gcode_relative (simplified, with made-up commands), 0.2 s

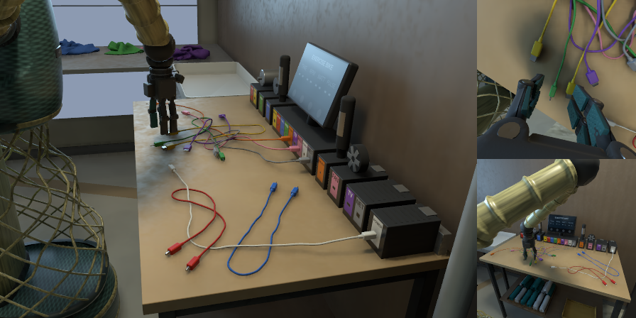R 515 -193 66, 0 0 -100, 47 -88 0, 55. Base. Camera 565 -1401 523, 13 89 -43, 99 -13 2

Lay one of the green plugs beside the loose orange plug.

G91 G1 X-1.1 Y0.4 Z-14.2 A0.1 B0.0 C-0.6 S24.1
